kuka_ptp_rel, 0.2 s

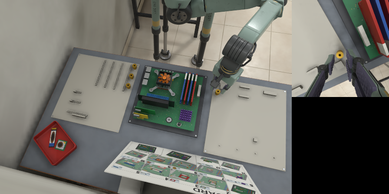R joints -98 106 71 119 66 99 5, 542 224 845, 0 -1 -100, -50 -87 1, 26. Torso joints 497. Base. Camera 1014 102 1681, -40 -16 -90, -24 97 -7

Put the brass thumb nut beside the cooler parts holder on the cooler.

PTP_REL {A1 -0.26, A2 0.05, A3 0.63, A4 0.36, A5 0.27, A6 -0.69, A7 0.15}
